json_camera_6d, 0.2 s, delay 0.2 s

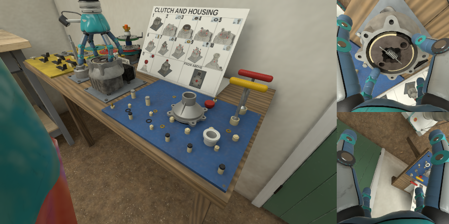R 394 -131 -177, 0 79 61, -68 -45 58, 126, tips 0 -73 123, 72 0 123, 0 72 123, -72 0 123. L -231 -198 520, -1 79 61, -78 -39 49, 74, tips 0 45 123, 77 0 121, 0 -42 123, -77 0 121. Base. Head 47 37. Camera 1090, 0 -79 -61
{"right": {"position": [0.394, -0.131, -0.177], "rotation": [-0.733, 0.412, -0.541, -0.680, -0.446, 0.582], "gripper": 0.126, "thumb": [0.000, -0.073, 0.123], "index": [0.072, 0.000, 0.123], "middle": [0.000, 0.072, 0.123], "ring": [-0.072, 0.000, 0.123]}, "left": {"position": [-0.231, -0.198, 0.520], "rotation": [-0.622, 0.473, -0.624, -0.783, -0.389, 0.485], "gripper": 0.074, "thumb": [0.000, 0.045, 0.123], "index": [0.077, 0.000, 0.121], "middle": [0.000, -0.042, 0.123], "ring": [-0.077, 0.000, 0.121]}, "base": [0.000, 0.000, 0.000], "head": [0.823, 0.653]}

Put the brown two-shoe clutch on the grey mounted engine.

{"right": {"position": [0.394, -0.131, -0.177], "rotation": [-0.733, 0.413, -0.540, -0.680, -0.446, 0.582], "gripper": 0.126, "thumb": [0.000, -0.073, 0.123], "index": [0.072, 0.000, 0.123], "middle": [0.000, 0.072, 0.123], "ring": [-0.072, 0.000, 0.123]}, "left": {"position": [-0.230, -0.201, 0.518], "rotation": [-0.624, 0.471, -0.624, -0.782, -0.391, 0.486], "gripper": 0.082, "thumb": [0.000, 0.044, 0.123], "index": [0.077, 0.000, 0.120], "middle": [0.000, -0.051, 0.124], "ring": [-0.077, 0.000, 0.120]}, "base": [0.000, 0.000, 0.000], "head": [0.822, 0.652]}
